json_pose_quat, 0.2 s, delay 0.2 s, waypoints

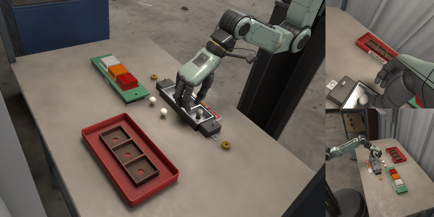R 490 -97 75, 0 0 -100, 97 -26 0, 29, tips 19 32 149, 31 80 150, 9 80 150, -13 48 80. Base. Camera 1071 214 597, -61 -44 -65, -65 75 10
{"arm": {"position": [0.490, -0.097, 0.075], "rotation": [0.000, 0.793, 0.609, 0.001], "gripper": 0.029, "thumb": [0.019, 0.032, 0.149], "index": [0.031, 0.080, 0.150], "middle": [0.009, 0.080, 0.150], "ring": [-0.013, 0.048, 0.080]}, "base": [0.000, 0.000, 0.000]}

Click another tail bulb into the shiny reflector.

{"arm": {"position": [0.541, -0.157, 0.066], "rotation": [-0.001, 0.798, 0.603, 0.003], "gripper": 0.028, "thumb": [0.019, 0.033, 0.149], "index": [0.031, 0.079, 0.150]}}
